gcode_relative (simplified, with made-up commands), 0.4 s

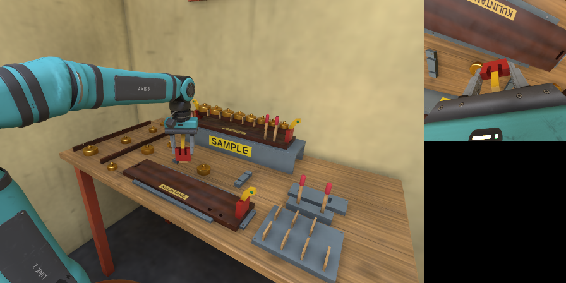R 445 224 112, 1 -1 -100, -84 55 -1, 55. Base. Camera 147 -459 479, 48 78 -41, 85 -52 1

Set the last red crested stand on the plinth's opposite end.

G91 G1 X-69.4 Y69.9 Z-6.8 A-0.2 B0.4 C28.6 S45.2
